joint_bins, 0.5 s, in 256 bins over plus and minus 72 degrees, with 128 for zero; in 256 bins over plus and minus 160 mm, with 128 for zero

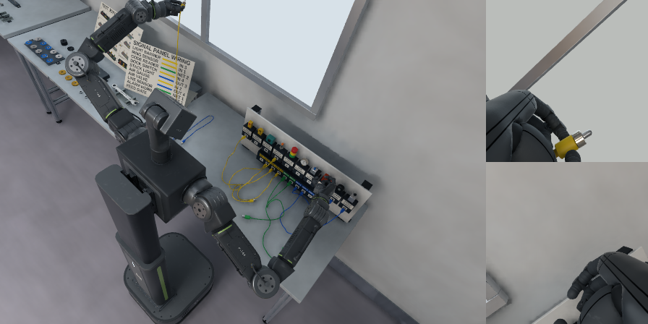R joints -21 63 36 113 90 -33 62, 507 -393 393, 55 79 -27, 82 -57 1, 14, tips 14 21 91, 14 59 92, 5 36 63, -8 34 55, -18 32 50. L joints 6 111 25 91 112 -36 98, 532 420 717, 69 -72 -5, -71 -69 17, 4, tips 16 -26 90, 16 -47 91, 6 -38 53, -8 -36 47, -18 -35 43. Torso joints 802. Base. Camera -315 -542 1390, 51 33 -79, 66 -74 13

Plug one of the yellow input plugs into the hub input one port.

128 129 127 129 126 129 131 45 128 128 128 128 128 128 128 128 128 128 128 128 128 128 128 127 127 129 126 129 128 125 0 128 128 128 128 128 128 128 128 128 128 128 128 128 128 128 128 96 30 128
